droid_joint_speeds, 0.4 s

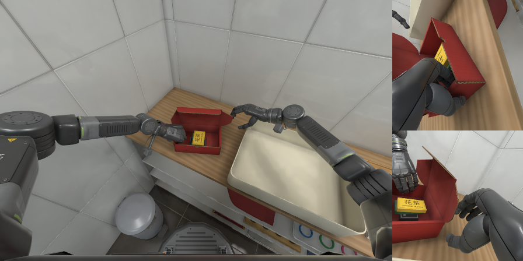R joints 42 44 -47 75 119 -45 -58, 551 -186 932, 13 52 -84, 58 65 49, 40, tips 15 19 124, 20 74 126, 4 74 125, -13 74 121, -27 77 109. L joints 77 34 -111 83 99 -22 -64, 519 92 833, 42 3 -91, 7 100 6, 4, tips 14 -34 124, 20 -53 124, 4 -53 124, -13 -52 122, -28 -52 109. Torso joints 363. Base. Head 0 50. Camera 71 -1 1450, 64 0 -77, 0 -100 0

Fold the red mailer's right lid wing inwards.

[-0.37, -0.07, 0.14, 0.35, 0.11, 0.48, -0.22, 0.58, 0.000, 0.000, 0.000, 0.000, 0.000, 0.000, 0.000, 0.000, 0.000, 0.000, 0.000, 0.000, 0.000, 0.000, 0.000, -0.07, 0.01, 0.14, -0.06, 0.18, -0.14, -0.36, 1.00, 0.000, 0.000, 0.000, 0.000, -0.001, 0.002, 0.000, 0.000, 0.000, 0.000, 0.000, 0.000, 0.000, 0.000, 0.000, -0.002, 0.000, 0.000, 0.000, 0.00, 0.00]
